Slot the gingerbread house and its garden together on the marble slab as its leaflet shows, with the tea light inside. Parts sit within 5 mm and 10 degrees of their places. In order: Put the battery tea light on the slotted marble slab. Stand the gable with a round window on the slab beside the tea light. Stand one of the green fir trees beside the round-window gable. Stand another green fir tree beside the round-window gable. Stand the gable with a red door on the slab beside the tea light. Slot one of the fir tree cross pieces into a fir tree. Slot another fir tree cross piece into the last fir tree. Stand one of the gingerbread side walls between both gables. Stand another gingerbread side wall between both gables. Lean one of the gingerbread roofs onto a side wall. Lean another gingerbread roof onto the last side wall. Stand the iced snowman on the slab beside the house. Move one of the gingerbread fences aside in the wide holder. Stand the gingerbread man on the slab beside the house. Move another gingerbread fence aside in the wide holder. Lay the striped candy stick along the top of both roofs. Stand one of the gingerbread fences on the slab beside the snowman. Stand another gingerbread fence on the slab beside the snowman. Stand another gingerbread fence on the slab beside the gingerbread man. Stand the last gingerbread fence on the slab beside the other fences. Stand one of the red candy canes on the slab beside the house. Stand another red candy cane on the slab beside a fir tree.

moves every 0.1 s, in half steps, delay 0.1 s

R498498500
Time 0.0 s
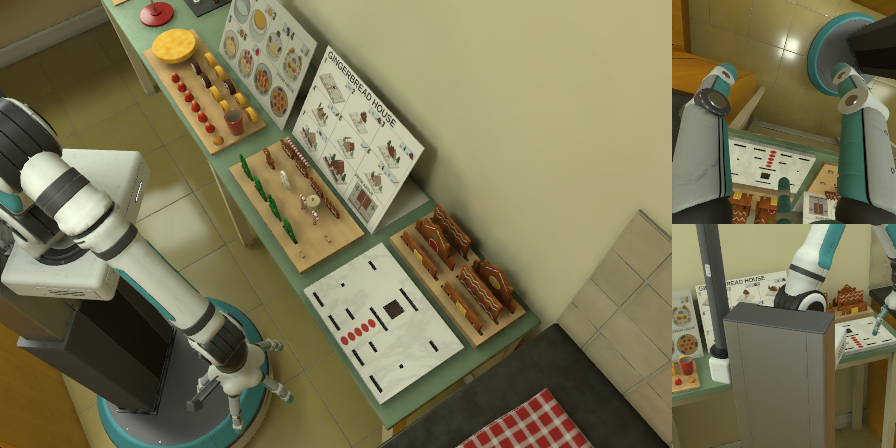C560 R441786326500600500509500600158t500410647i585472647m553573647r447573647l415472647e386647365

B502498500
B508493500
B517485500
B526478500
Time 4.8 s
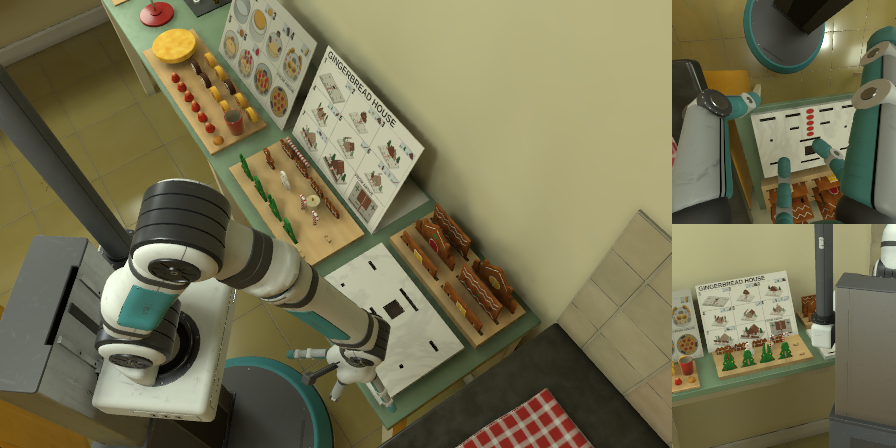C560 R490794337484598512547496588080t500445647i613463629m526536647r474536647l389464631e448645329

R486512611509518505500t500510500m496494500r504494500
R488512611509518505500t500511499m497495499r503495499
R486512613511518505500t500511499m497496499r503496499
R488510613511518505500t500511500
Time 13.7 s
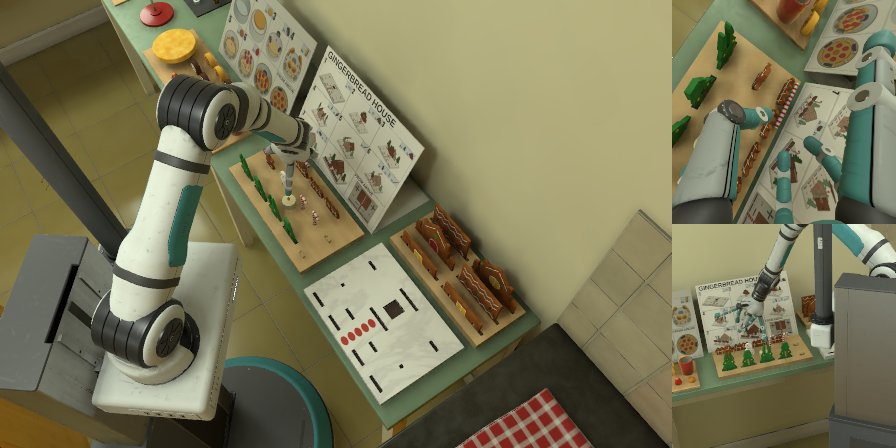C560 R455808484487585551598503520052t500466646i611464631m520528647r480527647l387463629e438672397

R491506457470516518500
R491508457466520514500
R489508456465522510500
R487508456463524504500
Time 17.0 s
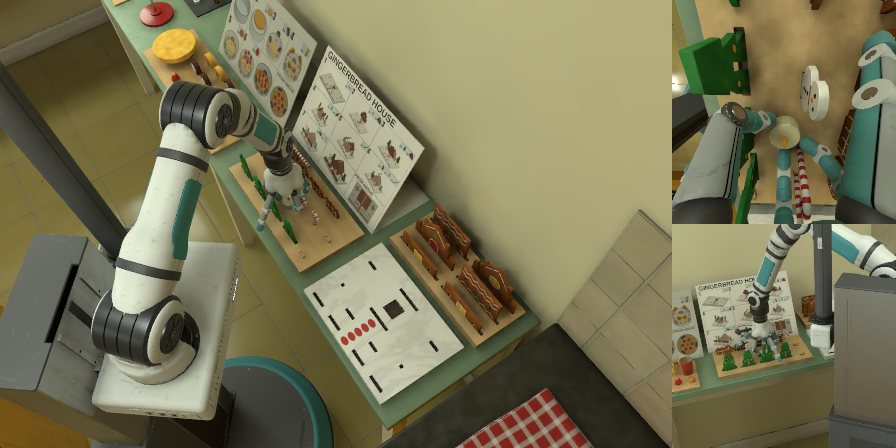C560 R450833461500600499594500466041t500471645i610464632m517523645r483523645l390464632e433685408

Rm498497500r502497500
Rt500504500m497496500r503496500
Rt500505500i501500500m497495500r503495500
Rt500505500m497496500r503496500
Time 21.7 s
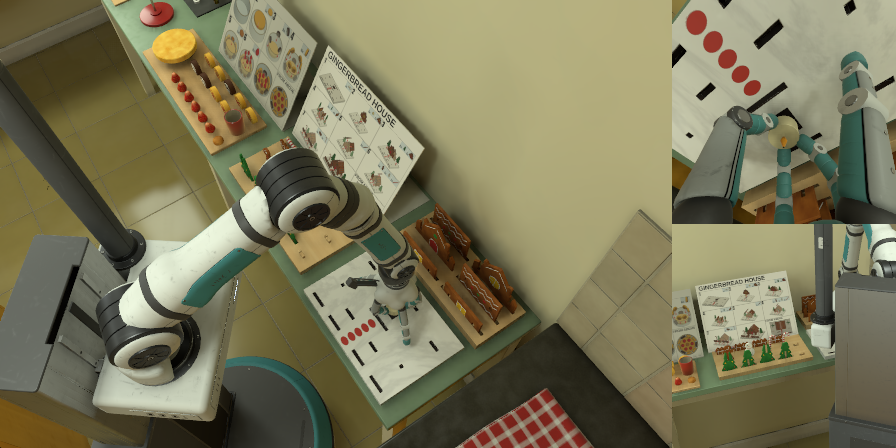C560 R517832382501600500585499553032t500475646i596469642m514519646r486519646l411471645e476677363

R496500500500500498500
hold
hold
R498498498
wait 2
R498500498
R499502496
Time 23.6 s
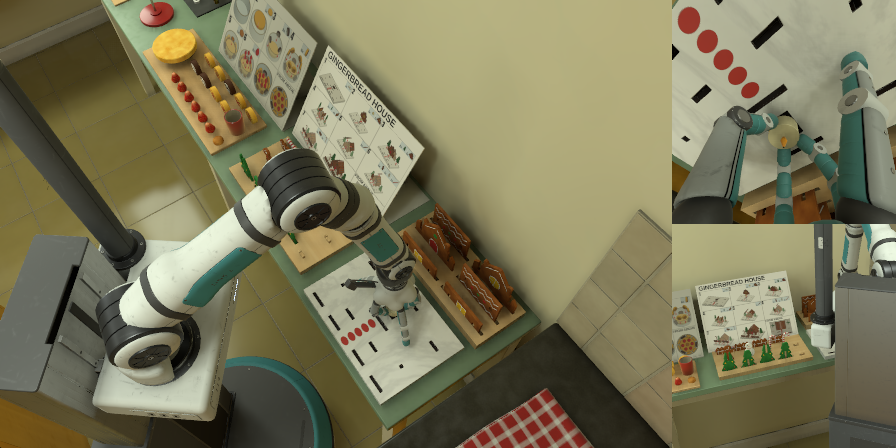C560 R517834382502600500584498554032t500475646i596469642m514519646r486519646l411471645e477679364

R498506498
R498504500
R498502500
hold
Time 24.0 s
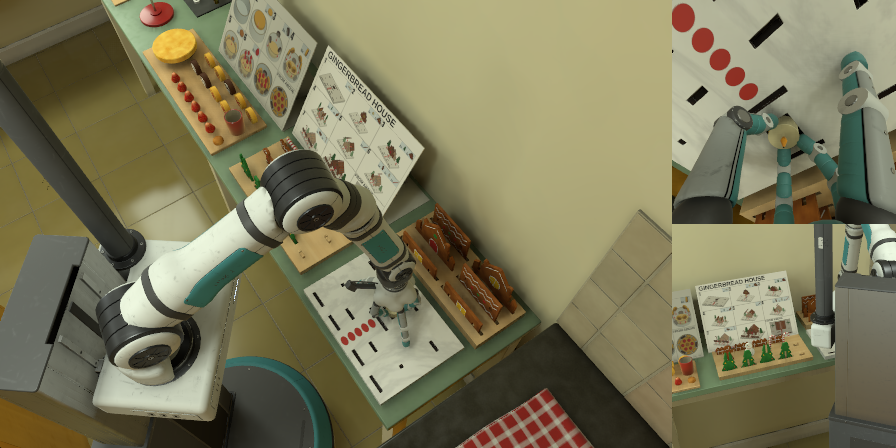C560 R517836382502600500584498554032t500475646i596469642m514519646r486519646l411471645e477680364

R498500498
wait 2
Rt500507497m495494497r504494497
Rt500502499m498498499r501498499
Rt500499500m501500500r500501500
Rm501501500
Rt500499500r500501500
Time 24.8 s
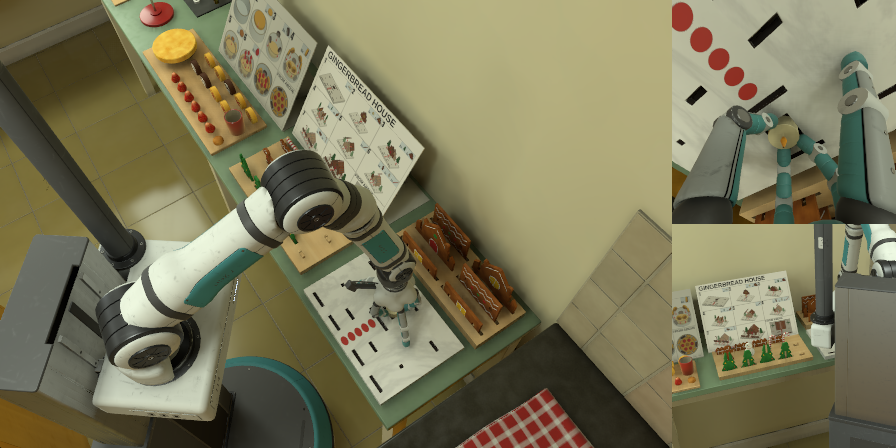C560 R517836382502600500584498554034t500474646i596469642m514520647r485520647l411471645e478680365

Rt500499500m501501500r499501500
Rt500497500m502503500r498502500
Rt500493500i506498496m504506500r496505500l492497496
Rt500492501i509497494m505507500r497504500l487496492
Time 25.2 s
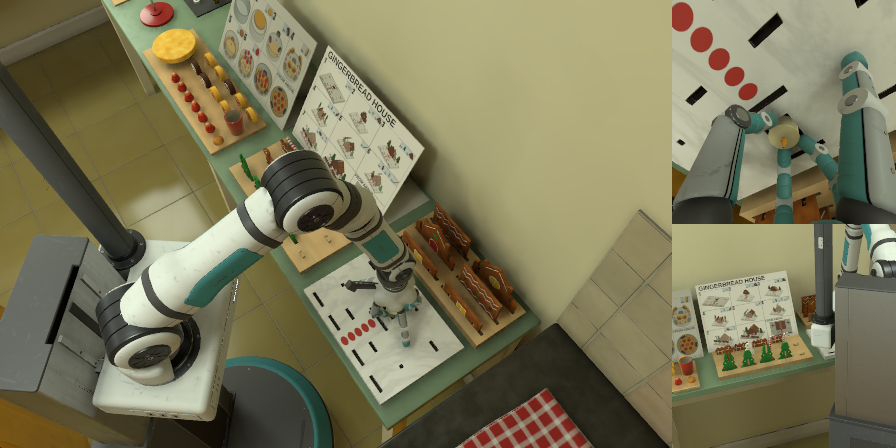C560 R517836382502600500584498553037t500473646i596469642m515521647r485522647l411471645e478680365

Rt500493501i512496491l484495489
Rt500494501i510497492m503504500l485495489
Ri508498493m500500501
Rt500498501i506498495m500499500l492497494
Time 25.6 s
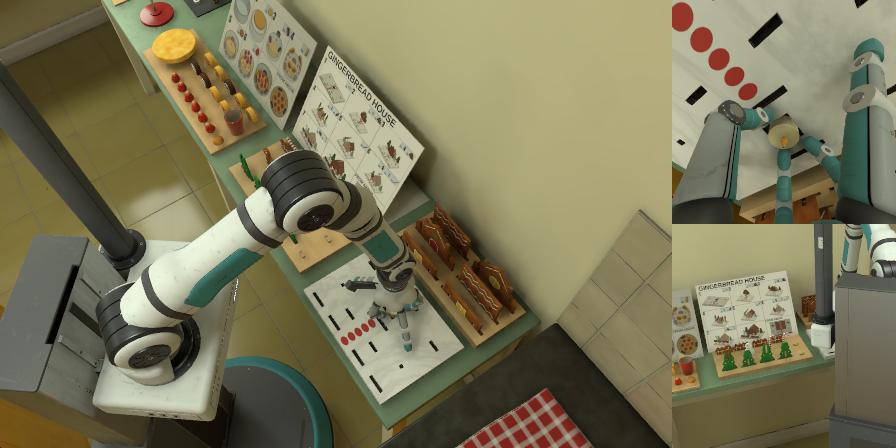C560 R517836382502600500584498554050t500466646i607465634m520528646r482525647l395466635e478680365

Rt500504499i503499497m498496499r502497498l498499498
Rt500509497i499500501m495494497r504494497l503501503
R498498498t500510497i496501504m495493497r505493497
R498490498t500505499i497501503m498497499r502497499l499500500
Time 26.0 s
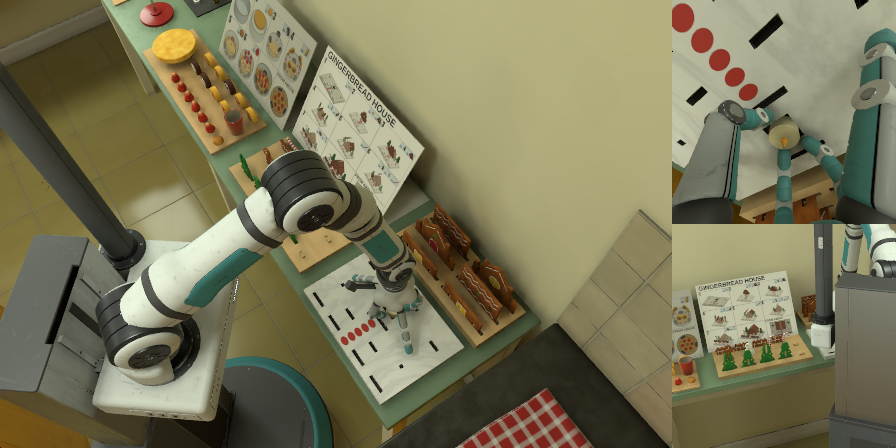C560 R517836382502600500584498554044t500469645i612464630m518525646r483523645l391464633e478680365

R498478498t500496501i501500499m502503501r497504501l497499497
R506460501t500492502i504499496m504506502r495507502l496499496
R520442502t500497502m501502502r499502502l496499496
R542428505t500504501m498497501r502496501
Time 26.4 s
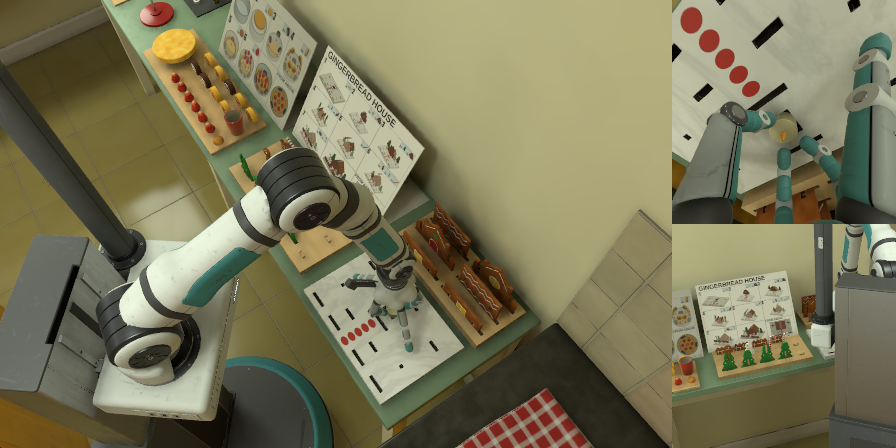C560 R517832382502600500584498554044t500470645i609465632m518524645r483523645l391465633e476677364

R564422508t500509501m495493501r505492501
R585432513502500498500t500511500m494491500r506491500
R597448514t500510500m494491500r503496500
R603460515502500498500t500505500m497495500r504496500
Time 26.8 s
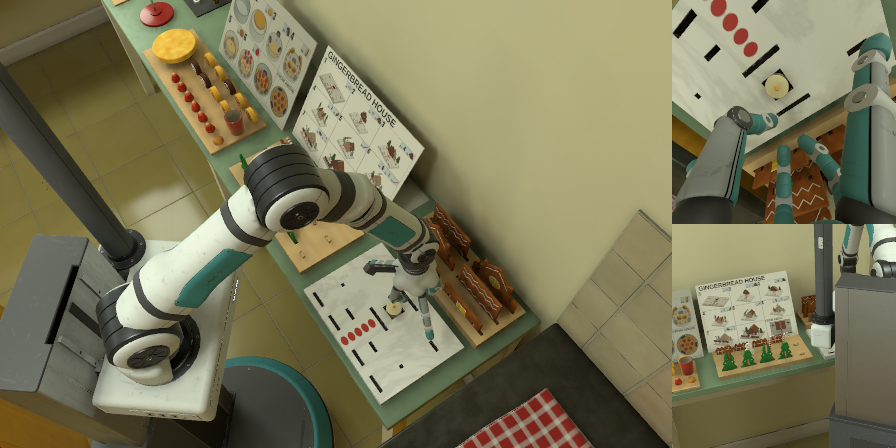C560 R531817385503600500584497554031t500476647i609465632m514520647r486518647l391465633e474672360

R605462515t500501500m499499500r501499500
R603464515502500498500t500504498i502499498m497497498r504495498l497499497
R603464515502500496500t500501500i503499497m498498500r501498500l496499496
R601466514t500502499m498498499r501498499
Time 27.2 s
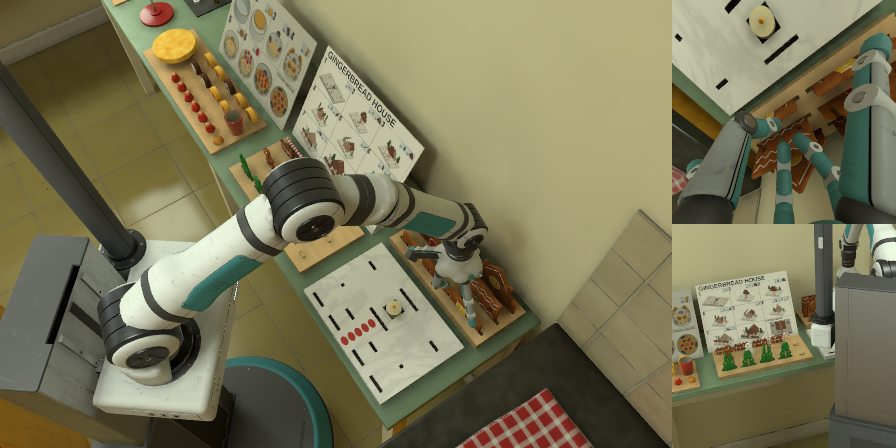C560 R553809388503600502584496554020t500482646i609465632m511515647r489515647l391465633e479679359

R595468514t500505498i501500499m497496498r503496498l498499498
R575478511502500498500t500499501i504499496m500499500r500499500l496498496
R556488507t500502499i503499497m499498499r502498499l497499497
R530500504t500498501m502502501r499502501l496499496
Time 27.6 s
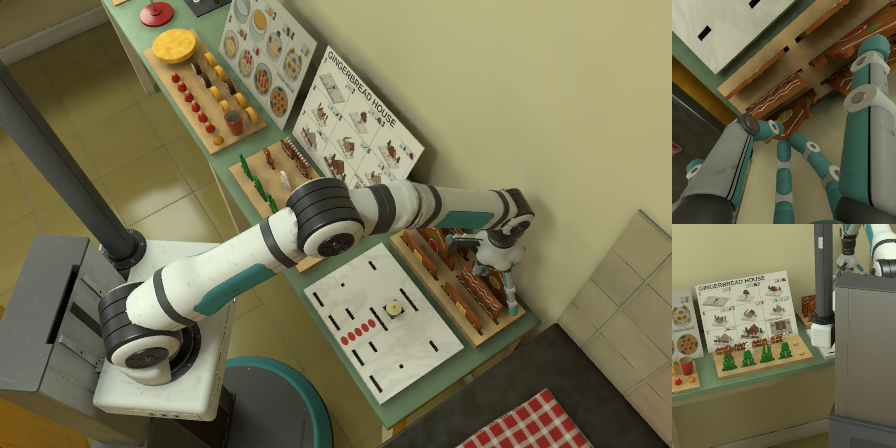C560 R573803392504600503584495554012t500486645i608465633m508511645r492511645l391465633e486692359

R512506501t500499501m501502501r499502501
Rl498499498
R498500498
R498498498500500498500
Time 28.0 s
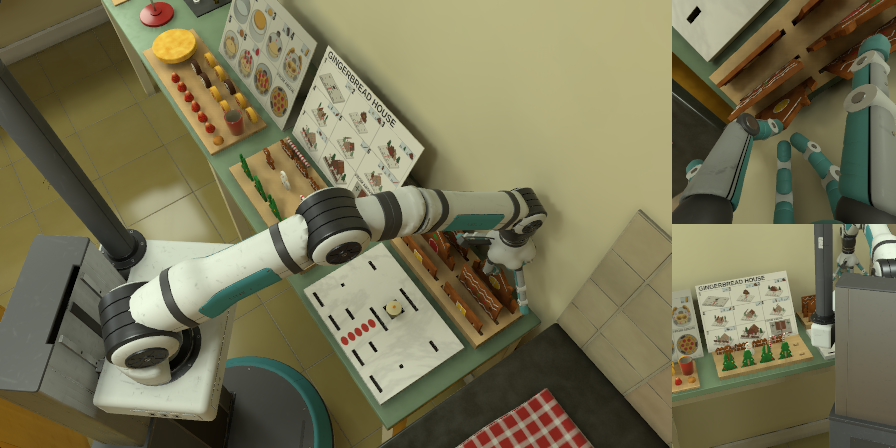C560 R578804393504600503584495553016t500484646i609465633m509513646r491513646l391465633e488698360

Rl496499496
hold
R496498498
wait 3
R498506498
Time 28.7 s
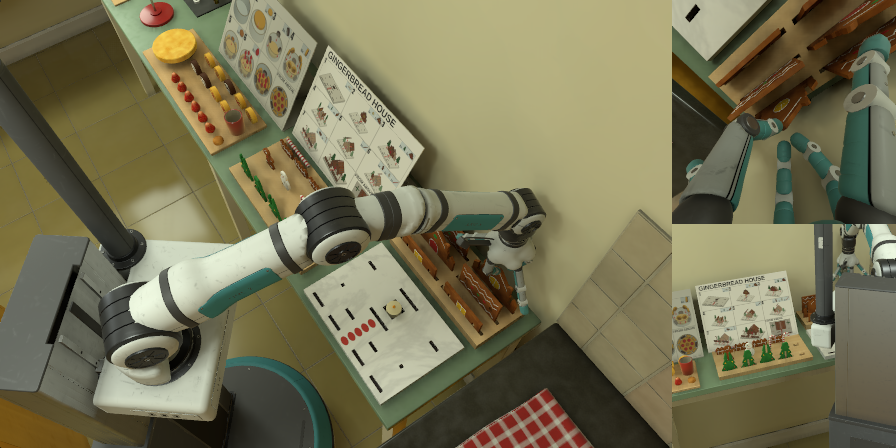C560 R578804393505600503584494553017t500484647i609465633m510513646r491513646l391465633e487697360

R496516498
R496530500
R496534500t500502500i504498496m499499500r501499500
R496528500t500503499i504499496m499498499r501498499
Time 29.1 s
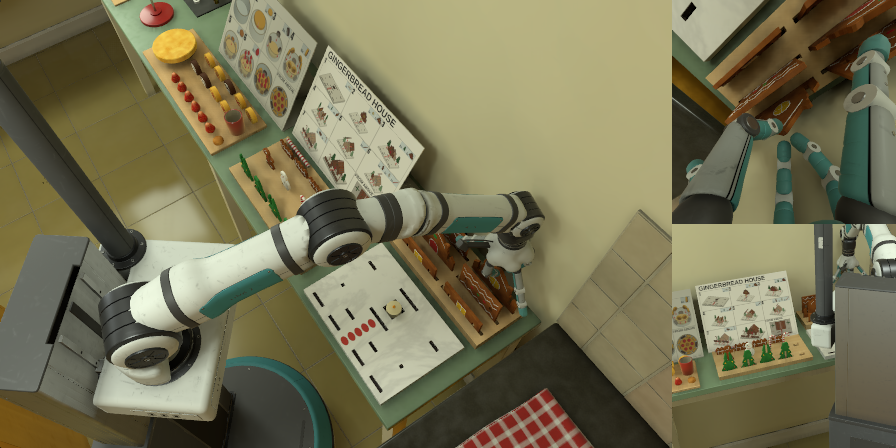C560 R578808393505600503584494553017t500484647i609465633m510513646r491513646l391465633e488700360

R498516498t500506497i502499498m497495497r503495497l498499498
Rt500501500i503499497m500499500r500499500l496499496
R496500498t500503499i502499498m498498499r502498499l497499497
Rt500506496i499500501m496495497r504495497l501500500
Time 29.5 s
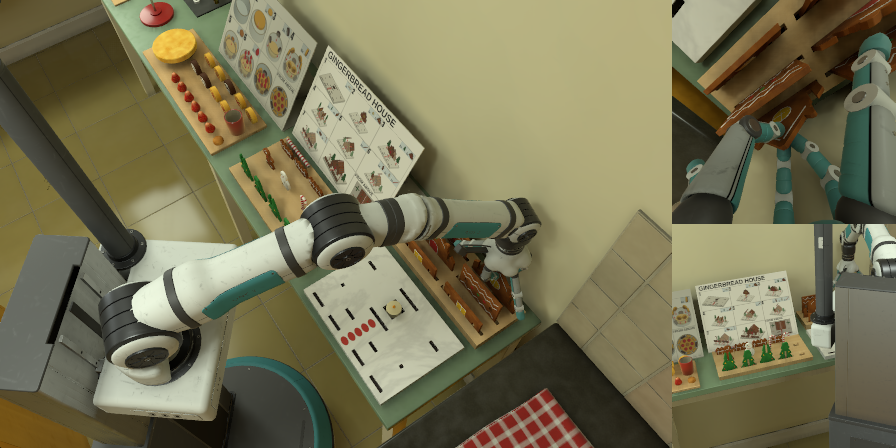C560 R578813393505600503584494553009t500488645i609465633m508510645r492510645l391465633e489703360

Rt500510494i496501503m494492495r506492495l503501503
Ri494502504l505501504
R498488498i494502504l504501503
R498478498i494502504l504501503
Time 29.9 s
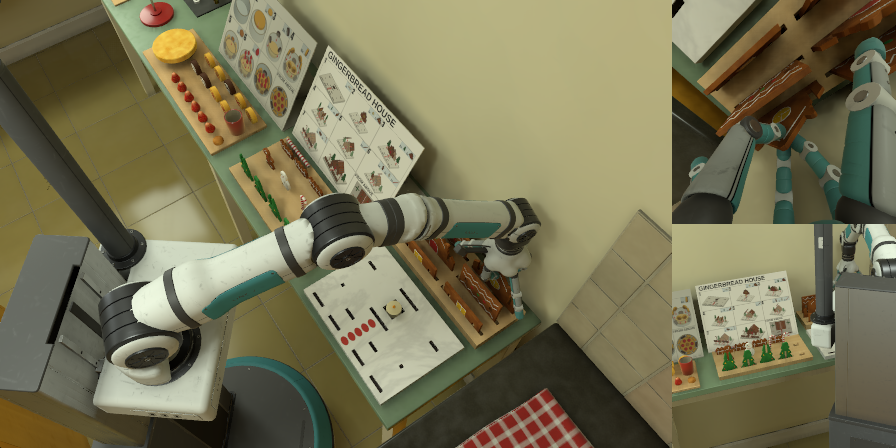C560 R578813393505600503584494553005t500490644i605466636m507509644r493509644l395466636e489702360

R498460498i494502504l503501502
R496444498i494502504
R496426498i493502504l501501501
R496416498i493502504l503501502
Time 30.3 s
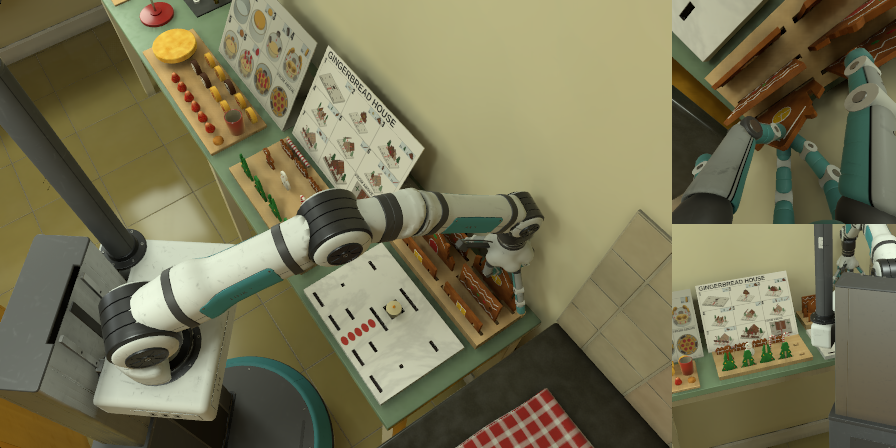C560 R578804393505600503584494553005t500490644i597468641m507509644r493509644l400467640e487695360

R492412499
R486416498i496502502l501500501
R468428496l501500500
R450444494500500502500
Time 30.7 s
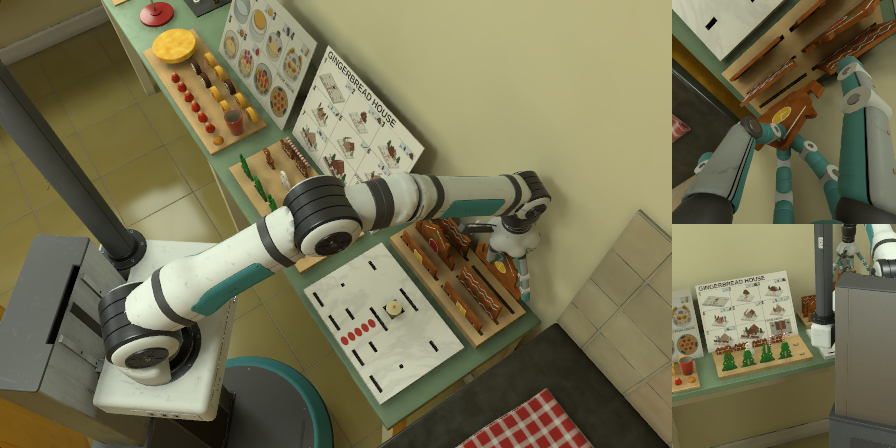C560 R577788393506600503584494553005t500490644i591470644m507509644r493509645l402468641e484687359

R430470493
R416496492498500502500i499500500l504501502
R408524491498500504500
R406544490l505502503
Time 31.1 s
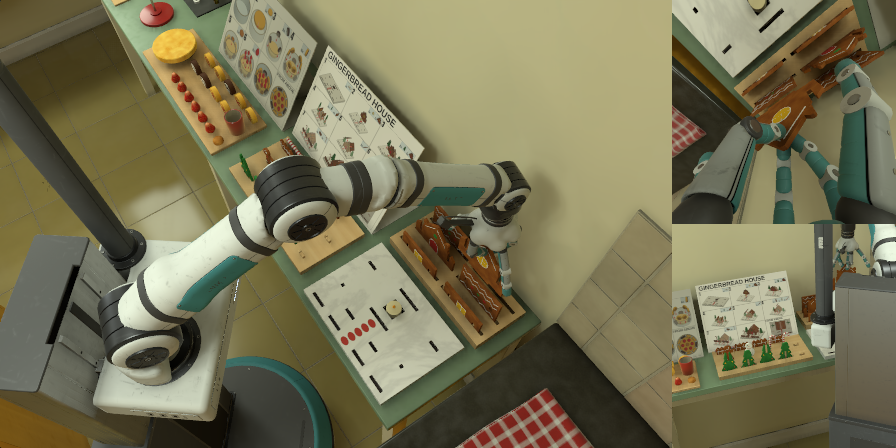C560 R563782392505600503584494553005t500490644i589471645m507509644r493509645l404468642e475672357

R406558492
R406562492500500502500
R408562491498500504500
R412558491
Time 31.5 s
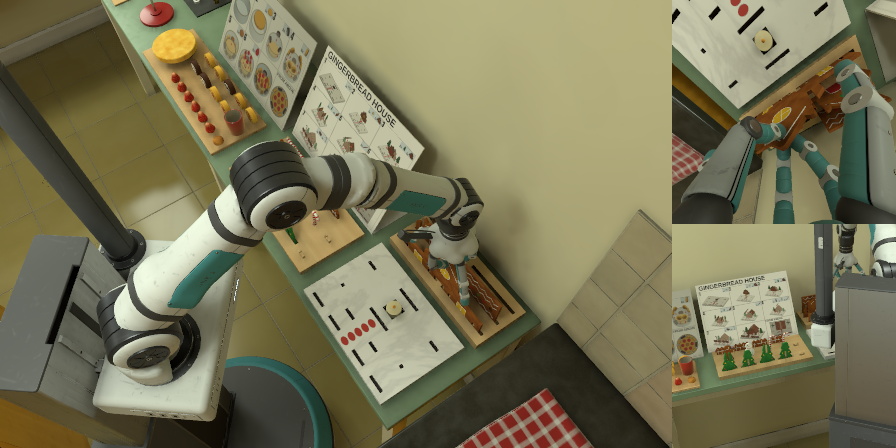C560 R544793390503600502584496553005t500490644i589471645m507509644r493509645l408470644e469665358

R428552493500500502500
R448542494
R470530496
R484518498
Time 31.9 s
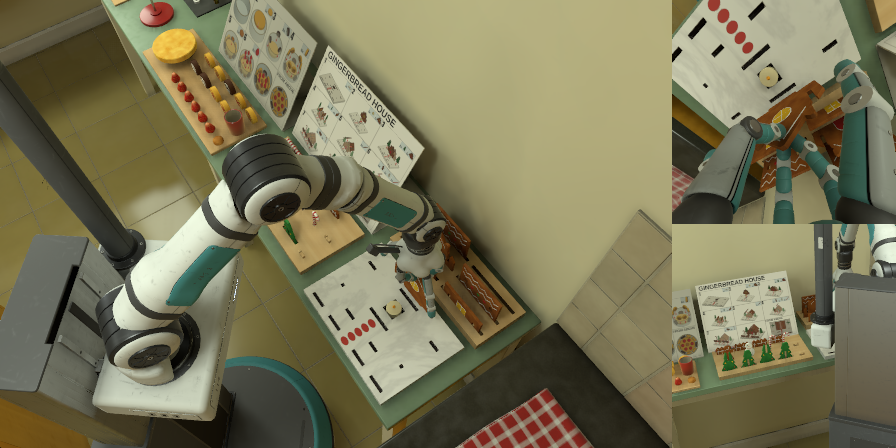C560 R529805389502600501585498553005t500490644i589471645m507509644r493509645l409470645e467664360

R494508497
R496502498
R498500498
hold
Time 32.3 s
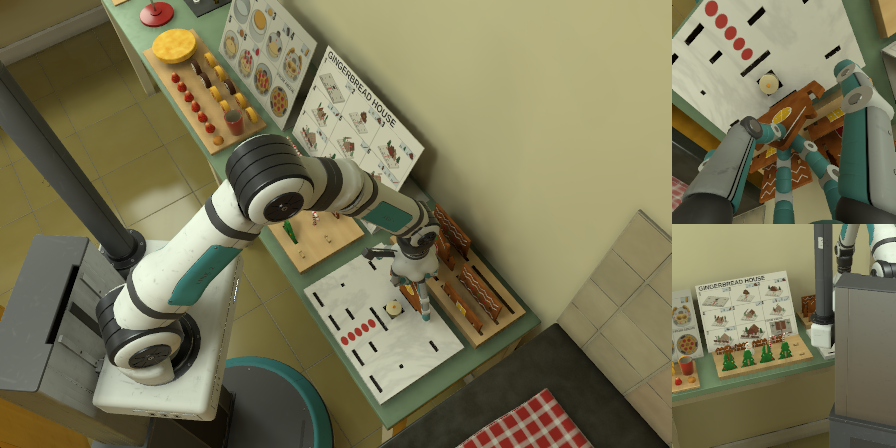C560 R527808389502600501585498553005t500490644i589471645m507509644r493509645l409470645e468665360

hold
hold
hold
R496498498
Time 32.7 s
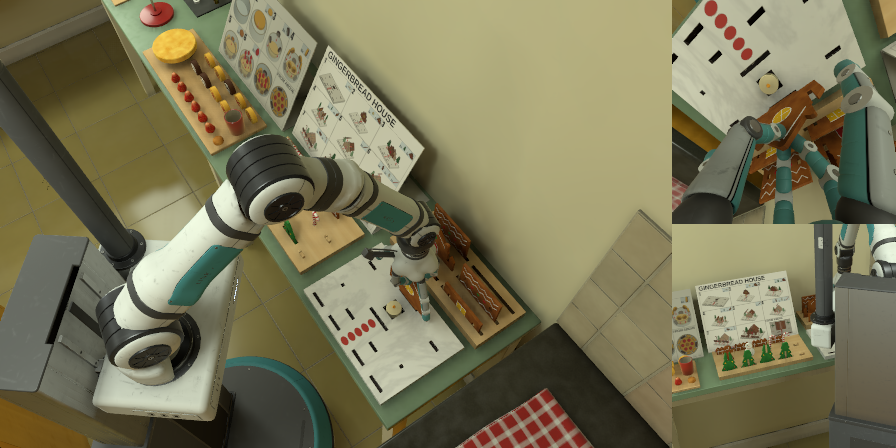C560 R527808389502600501585498553005t500490644i589471645m507509644r493509645l409470645e468666360

R496500498500500498500
R496502498
R496502498502500496500
R496502498
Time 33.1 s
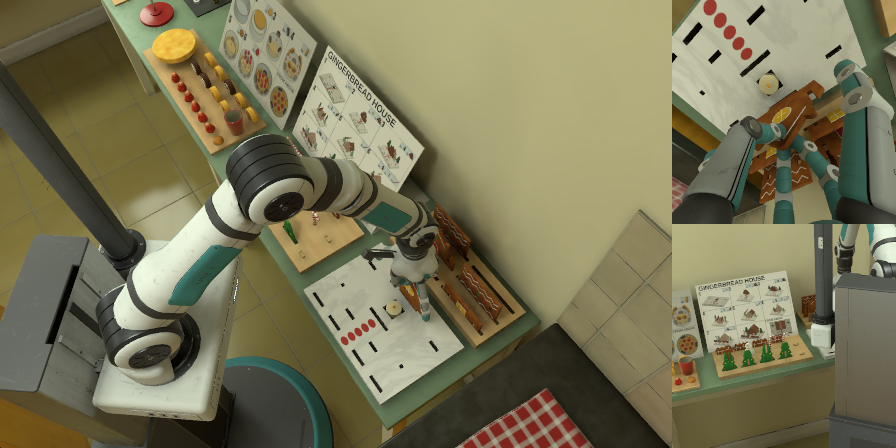C560 R527809388503600501585497553005t500490644i589471645m507509644r493509645l409470645e468666360

hold
hold
hold
hold
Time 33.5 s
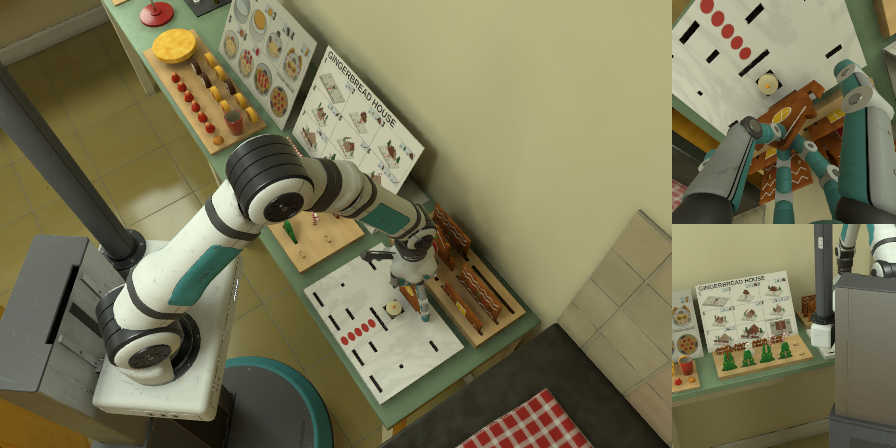C560 R527809388504600502584496553005t500490644i589471645m507509644r493509645l409470645e468666360

R498500500
R498504500
R498504500
R498504498
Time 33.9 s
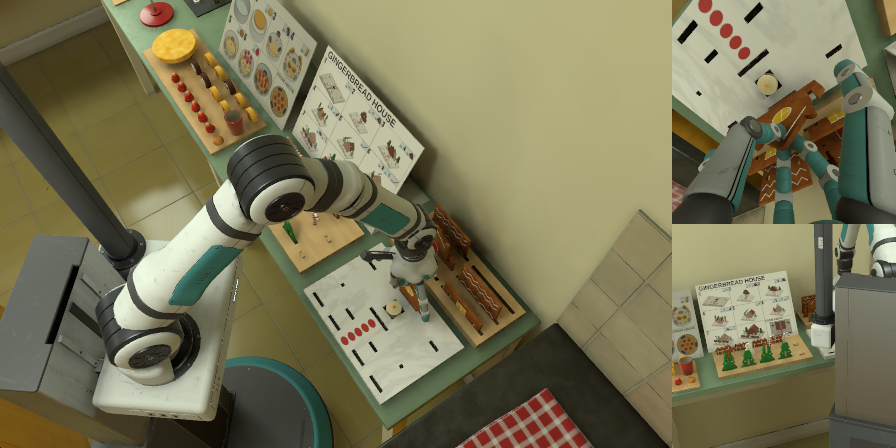C560 R527810389504600502584496553005t500490644i589471645m507509644r493509645l409470645e469666361

R496506498
R497506496
R496506498
R496504498502500498500
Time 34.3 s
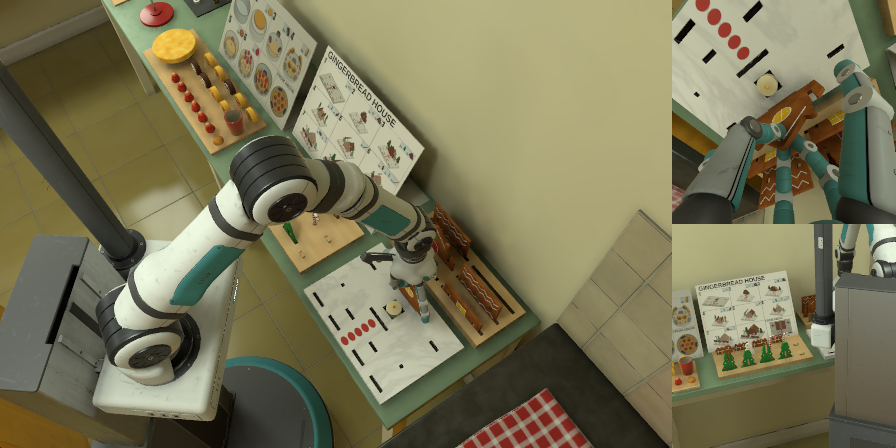C560 R527812388504600502584496553005t500490644i589471645m507509644r493509645l409470645e469667361

R496502498
hold
R498498498
hold
hold
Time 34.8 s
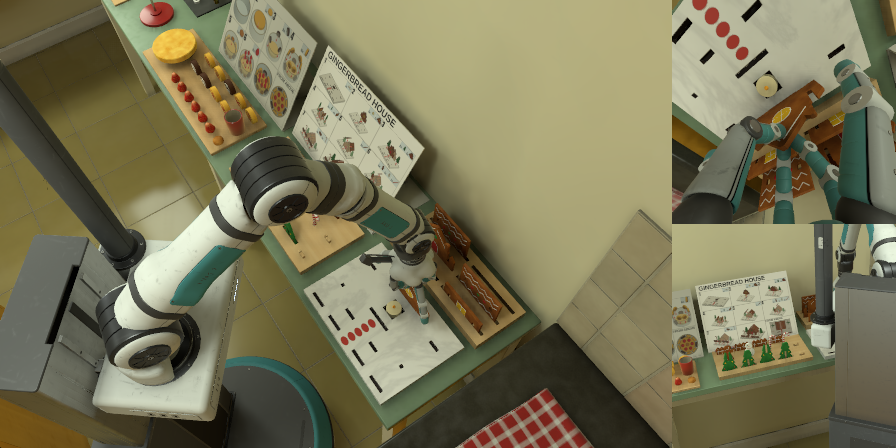C560 R526813388504600503584495553005t500490644i589471645m507509644r493509645l409470645e470667361

Rt500505498m496496497r504495497
Rt500502499m499499499r501498499
Rt500500499m500501500r500501500
Rm500500499
Rt500501500m500499500
Rt500501500r500499500
Ri502499499m500499500l499500499
Rt500499499m500500499r499500499
R498490498
R498480498
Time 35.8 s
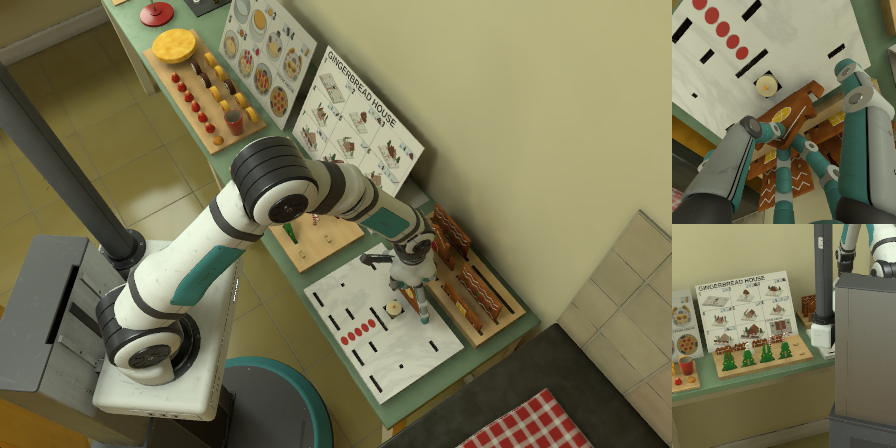C560 R527813388504600503584495553008t500488645i590471644m507510645r492510645l408470644e470667361

R496462500
R492450503
R480450512i501500499r500500501l498499499
R465460524498500500500t500498502i511497494m501502502r499502502l490497494
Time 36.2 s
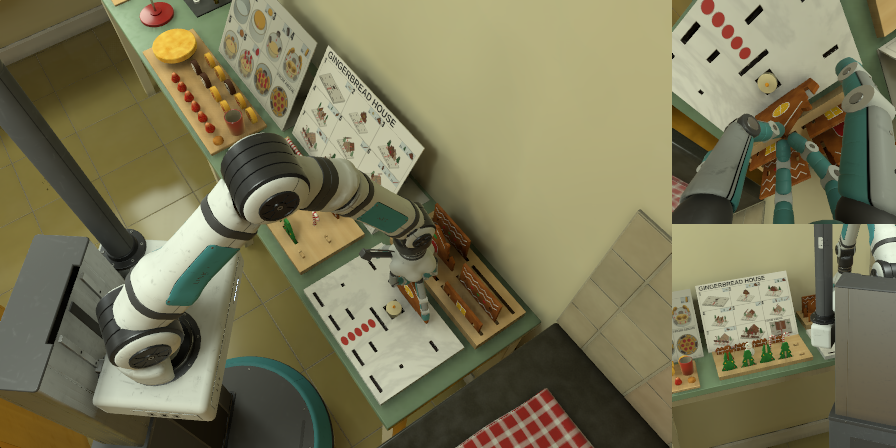C560 R526806389505600503584495553009t500488644i590470644m508510644r492510644l408470644e466663359

R445478542t500497502i516495490m502503502r499503502l487496492
R425498555496500500500t500497502l487496491
R414508564t500498501i510497493m501502501l489496491
R409510567498500500500i507498495l492497493
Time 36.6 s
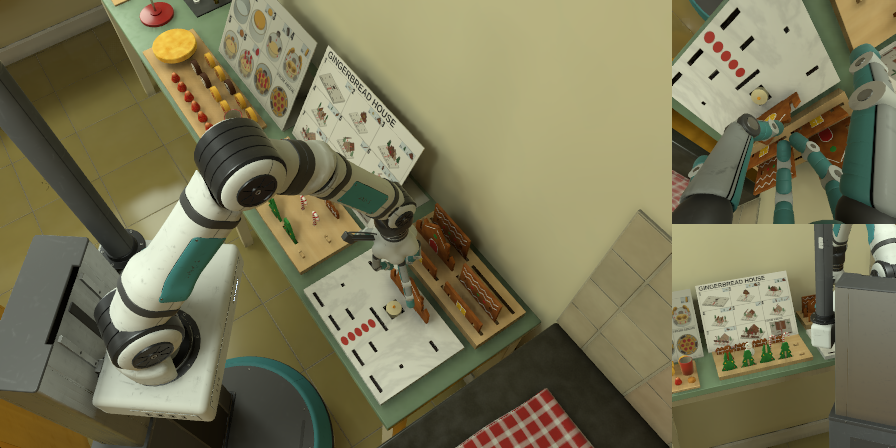C560 R515801397505600501584495553014t500485646i604466636m509512646r491512646l396466636e459658363

R407508567498500500500i506498495
R407508567496500500500
R409510569i502499498
R407512567498500502500l499500499
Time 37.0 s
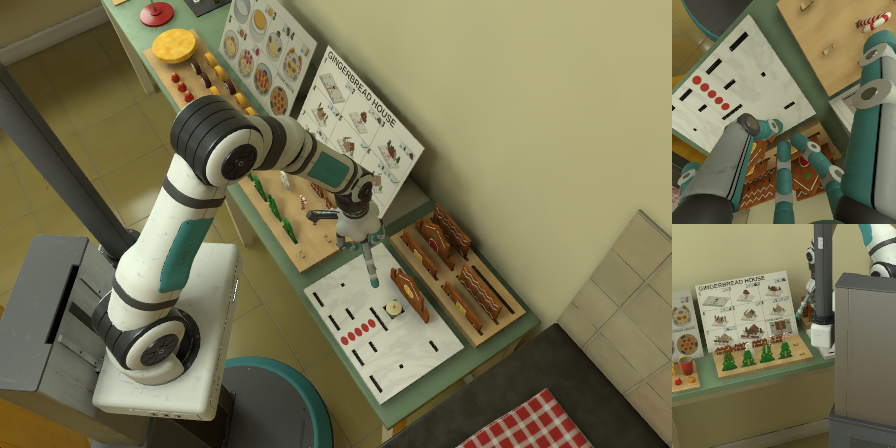C560 R496803412506600498584496553016t500484646i611464630m509513646r491513646l388464630e450657372

R407510567498500502500
R407508567498498500500
R409508569498498500500
R409510569496500501500
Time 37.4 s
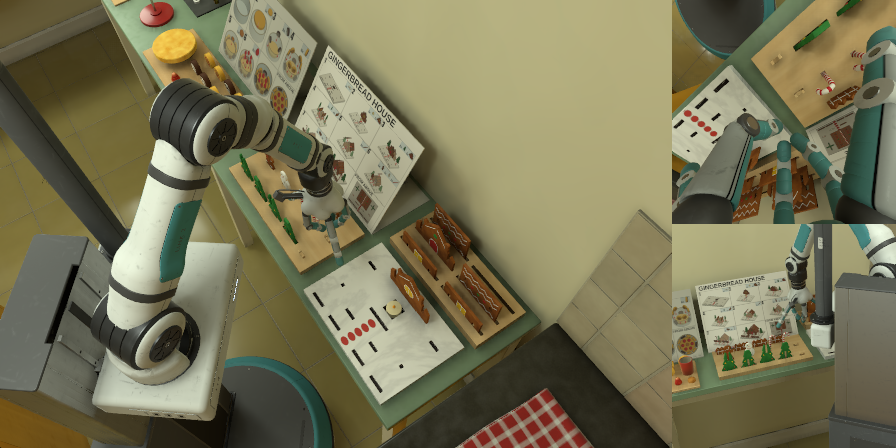C560 R476806427506600496584497554016t500484646i613463629m509513646r491513646l388464629e441659382

R409510567
R409510567498500502500
R411510566498500500500
R416510562498500500500
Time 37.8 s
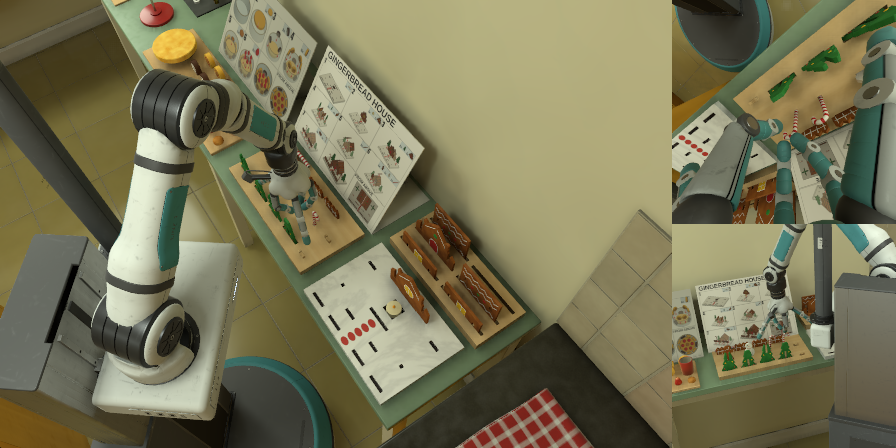C560 R457809442506600493584499554016t500484646i613463629m509513646r491513646l387464629e431662391

R431512550
R449514536500500502500
R473514521
R489512507
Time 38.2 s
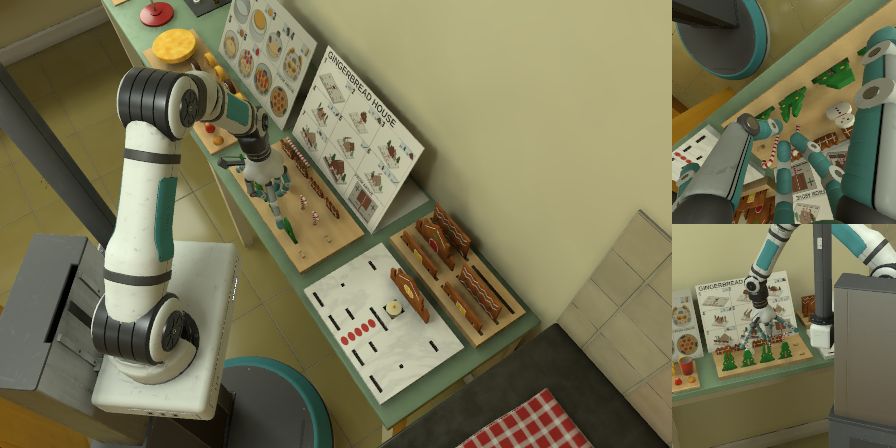C560 R442811453506599491584499554016t500484646i613463629m509513646r491513646l387464629e424667398

R498506500500500500500
R498502498
hold
R500500498
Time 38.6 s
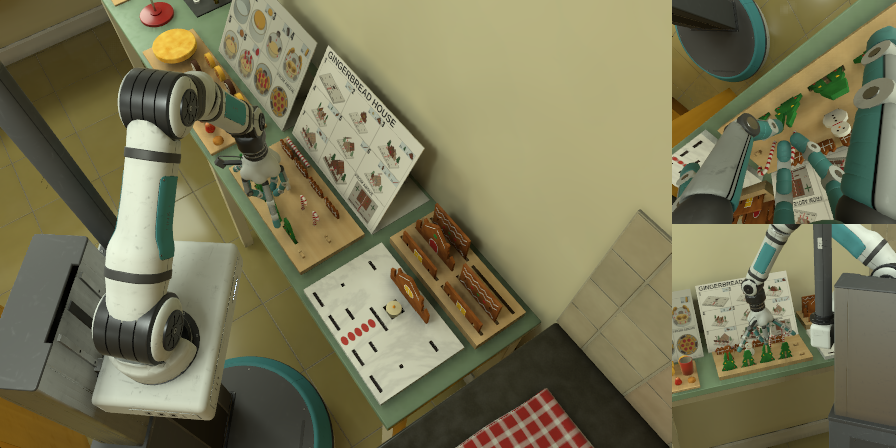C560 R440813454506599491584500554016t500484646i613463629m509513646r491513646l387464629e423669400

hold
hold
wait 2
R498506498
R498514498
